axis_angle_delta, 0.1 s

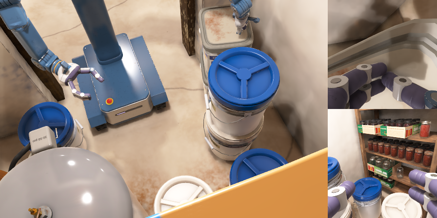R 589 -78 967, 75 63 -20, 65 -76 0, 66, tips 0 -42 146, 12 40 146, -12 40 146. L 351 681 710, -23 23 -94, 68 -65 -33, 0, tips 0 8 142, 12 -3 145, -12 -3 146. Camera 1345 49 2024, -47 8 -88, 33 94 -9

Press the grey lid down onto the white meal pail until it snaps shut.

right position: 0.0 0.0 0.0; gripper: 6.5; thumb: 0.0 0.0 0.0; index: 0.0 0.0 0.0; middle: 0.0 0.0 0.0
left position: -3.0 -1.6 0.2; rotation: -0.97 0.23 -0.02 4.5; thumb: 0.0 -2.4 -1.5; index: 0.0 2.0 -1.2; middle: 0.0 2.0 -1.2
